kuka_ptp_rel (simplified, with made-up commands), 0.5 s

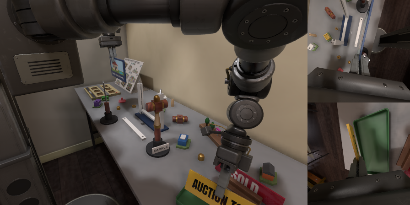R joints 94 61 -135 94 -71 7 19, 322 -548 113, -41 -9 -91, 89 19 -42, 4. L joints 116 39 -100 136 -64 17 97, 384 166 366, -2 -26 -97, -100 8 0, 4. Torso joints 813. Camera 15 -683 489, 55 74 -39, 80 -61 -3

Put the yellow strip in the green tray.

R: PTP_REL {A1 -3.26, A2 -1.03, A3 0.77, A4 -1.89, A5 2.02, A6 -0.47, A7 -0.21}
R: GRIP(0.0)
L: PTP_REL {A1 -0.05, A2 -0.04, A3 -0.02, A4 -0.06, A5 0.00, A6 -0.03, A7 -0.03}
L: GRIP(0.0)
